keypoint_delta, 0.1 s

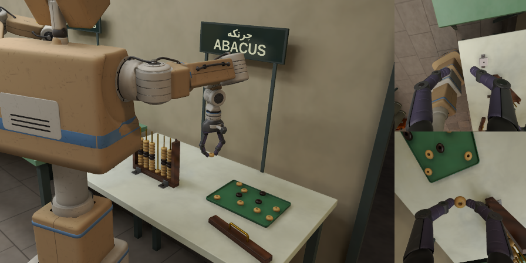R 81 555 1241, 1 100 1, -89 1 -46, 21, tips 0 -19 146, 0 18 146. L -557 428 1376, 0 100 0, 73 0 69, 39, tips 0 28 146, 0 -28 147. Base. Camera 712, 2 35 94, 100 -4 0

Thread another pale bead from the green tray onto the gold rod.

R459463513486501491511500504t500503499i500495499 L500500500497500497503500503t500499500i500500500 B500500500
